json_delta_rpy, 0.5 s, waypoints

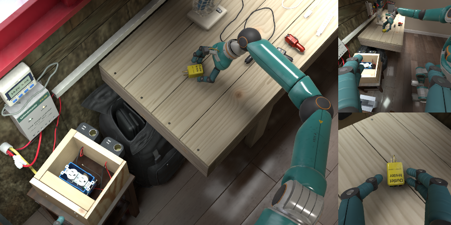R 618 -497 656, 46 40 -79, 76 -64 12, 49, tips 0 -34 145, 12 32 147, -12 33 147. L 424 168 930, 9 -86 -50, -99 -12 3, 126, tips 0 75 145, 12 -74 147, -12 -74 147. Camera 68 223 2287, 29 -30 -91, -74 -67 -1

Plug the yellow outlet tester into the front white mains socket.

{"right": {"position": {"x": 3.8, "y": 0.7, "z": -2.7}, "rotation": {"roll": -1.5, "pitch": 9.3, "yaw": 1.4}, "grip": 0.40, "thumb": {"thumb_x": 0.0, "thumb_y": 0.4, "thumb_z": 0.1}, "index": {"index_x": 0.0, "index_y": 0.3, "index_z": -0.1}, "middle": {"middle_x": 0.0, "middle_y": 0.5, "middle_z": 0.1}}, "left": {"position": {"x": 0.2, "y": 0.0, "z": -0.1}}}
